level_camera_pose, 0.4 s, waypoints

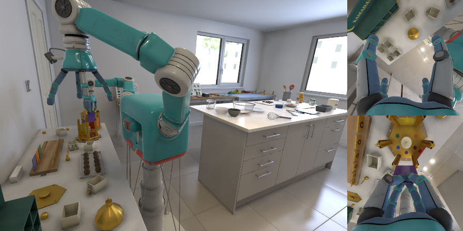R -614 347 1274, -1 100 -4, 98 2 22, 2, tips 0 -7 122, 7 0 123, 0 8 123, -8 0 123. L -246 93 471, 0 100 0, -55 0 83, 126, tips 0 73 123, 73 0 123, 0 -73 123, -73 0 123. Base. Camera 577, 1 27 96, 100 -4 0
R346587569499600496598502522002t500500500i500500500m500500500r500500500 L438523368500600500445500583126t500500500i500500500m500500500r500500500 B500500500

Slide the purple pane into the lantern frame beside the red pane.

R346589567501600499598499522000t500514491i478497484m501480487r521497486 L439523368
